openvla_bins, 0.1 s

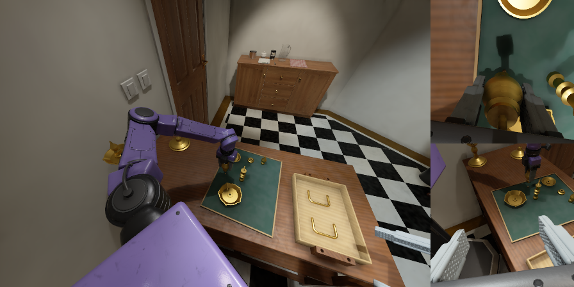R 334 229 286, -65 0 76, 58 -64 50, 94. L 57 121 781, 0 69 72, 91 30 -29, 47. Base. Head 48 46. Camera 735, 0 -69 -72

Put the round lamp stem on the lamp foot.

128 128 128 128 128 128 255 116 117 131 128 107 106 100 128 128 128 128 128
